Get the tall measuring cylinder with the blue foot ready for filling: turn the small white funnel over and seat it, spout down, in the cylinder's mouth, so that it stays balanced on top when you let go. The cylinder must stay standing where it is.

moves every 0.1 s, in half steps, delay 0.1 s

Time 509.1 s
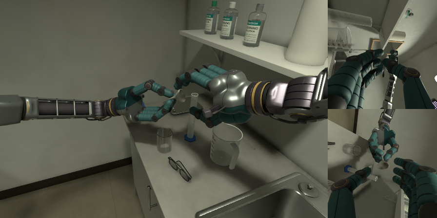C531 R529574401446537575469408524078t500445732i537552734m500552734r463552734e571478244 L508585417591467474472406521004t500515731i537492733m500483735r463492733e366568358

hold
R500496497
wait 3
R497496500t500504500i500496500m500496500r500496500
R494498503t500503500i500499500m500499500r500499500
R489500509t500502500i500498500m500498500r500498500
R486502514499498499500t500505500i500495500m500495500r500495500
R483504517t500505500
R482504519499498499500t500505500i500495500m500495500r500495500
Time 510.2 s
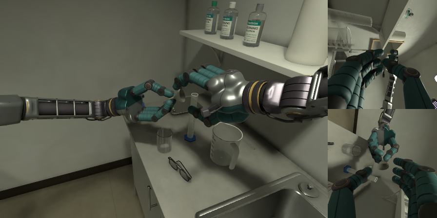C531 R527574403445538575469408524072t500448732i537549734m500549734r463549734e570478246 L508585417591468474472406521004t500515731i537492733m500483735r463492733e366568358

R482504516499500499500t500502500i500499500m500499500r500499500
R483500514499500499500t500504499i500499500m500499500r500499500
R487500510t500505500i500496500m500496500r500496500
R490500507500500497500t500505500i500495500m500495500r500495500
Rt500504500 L500496497
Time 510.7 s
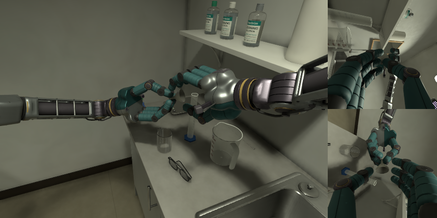C531 R523576408445539573468408525061t500454732i537544734m500544734r463544734e569480251 L507585417591467474472406521004t500515731i537492733m500483735r463492733e366568358

Ri500499500m500499500r500499500
R500496497500500500500i500499500m500499500r500499500
Rt500502500
Ri500498500m500498500r500498500
Rt500505500i500496500m500496500r500496500
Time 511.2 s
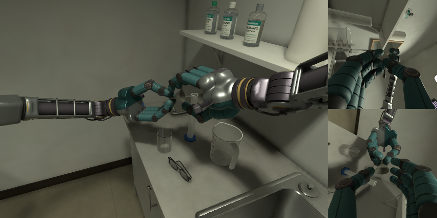C531 R523576408445540573467409525053t500458732i537540734m500540734r463540734e568480251 L508585417591467474472406521004t500515731i537492733m500483735r463492733e366568358

Ri500496500m500496500r500496500
Rt500504500i500496500m500496500r500496500
Rt500501500i500501500m500501500r500501500
Rt500502499i500501500m500499500r500501500
hold
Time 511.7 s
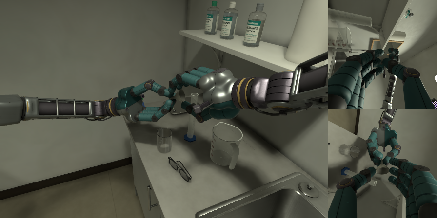C531 R523576408445540573467409525047t500462732i537535734m500537735r463535734e568480251 L508585417591467474472406521004t500515731i537492733m500483735r463492733e366568358

Rt500503499i500498500m500496499r500498500
hold
hold
Lt500498499m500504498
Lt500499500m500500501
Lt500501500i500499500m500499500r500499500
